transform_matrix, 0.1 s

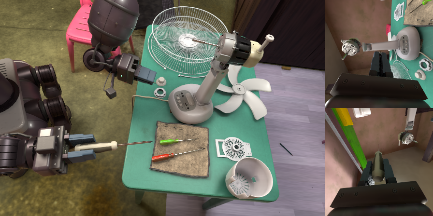R 588 333 980, 30 95 0, -95 30 0, 25. L 417 566 925, 62 77 -15, -26 2 -96, 4. Camera 788 368 1447, -42 30 -86, 43 90 10
right matrix: 0.005 -0.955 0.298 0.588 0.000 0.298 0.955 0.333 -1.000 -0.005 0.002 0.980; gripper: 0.025
left matrix: 0.737 -0.262 0.623 0.417 -0.642 0.020 0.767 0.566 -0.214 -0.965 -0.153 0.925; gripper: 0.004

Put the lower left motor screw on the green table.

right matrix: 0.006 -0.955 0.298 0.588 0.002 0.298 0.955 0.333 -1.000 -0.005 0.003 0.980; gripper: 0.000
left matrix: 0.619 -0.503 0.603 0.430 -0.602 0.189 0.775 0.528 -0.504 -0.843 -0.186 0.900; gripper: 0.000
